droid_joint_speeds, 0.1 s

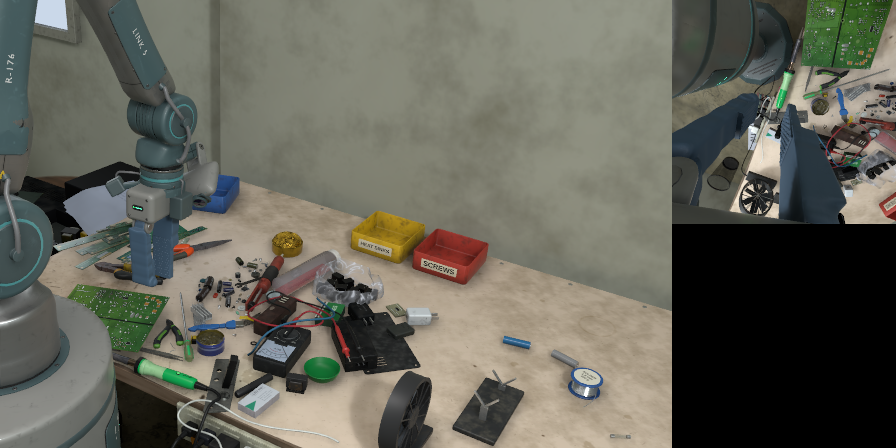R joints -40 9 145 -1 31 79, 251 180 945, -5 -6 -100, 62 78 -8, 32. Torso joints 190. Camera 188 -929 1590, 26 85 -45, 96 -27 6

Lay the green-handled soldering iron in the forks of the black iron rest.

[-0.02, 0.03, 0.00, 0.00, -0.03, 0.01, 0.64, -0.092]
